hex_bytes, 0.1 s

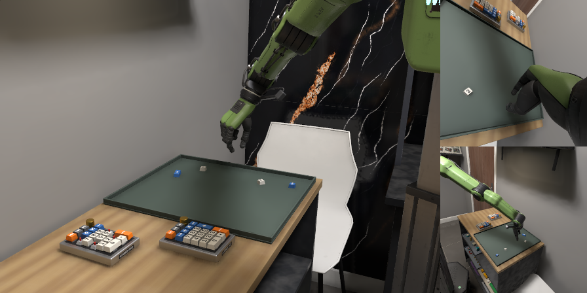R 54 399 1245, 3 97 24, -81 17 -57, 12, tips 15 28 125, 15 66 125, 6 44 74, -10 40 66. Base. Camera 500, 0 31 95, 100 -1 0

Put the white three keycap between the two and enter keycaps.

7FF8067F5800800800DDD8008008008008008008008008008008008007FE8007A0
